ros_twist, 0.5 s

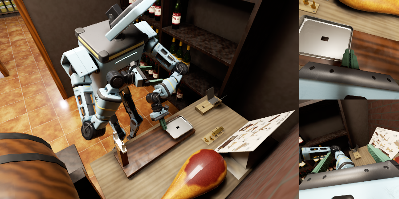R 380 -18 441, 38 91 -16, 92 -39 -3, 110. L 484 -23 73, 65 -16 -75, -22 -98 2, 2. Base. Camera 827 -551 942, -48 53 -70, 74 68 1

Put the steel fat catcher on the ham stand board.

right_twist: {linear: {x: 0.000, y: 0.000, z: 0.000}, angular: {x: 0.00, y: 0.00, z: 0.00}}
right_gripper: {position: 0.110}
left_twist: {linear: {x: -0.012, y: -0.021, z: -0.001}, angular: {x: 0.00, y: 0.00, z: 0.00}}
left_gripper: {position: 0.000}
cmd_vel: {linear: {x: 0.000, y: 0.000}, angular: {z: 0.000}}
